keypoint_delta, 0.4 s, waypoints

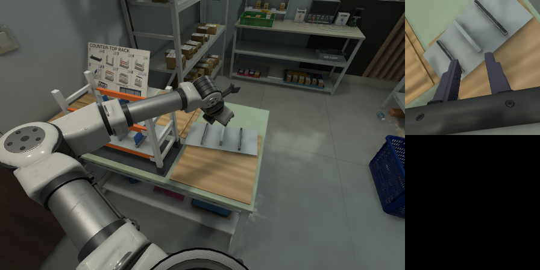R 67 452 538, 26 83 50, 74 16 -65, 34. Base. Head -2 45. Camera 1468, 0 70 71, 100 0 0

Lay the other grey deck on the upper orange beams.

R531623540467468534491454577 E500501
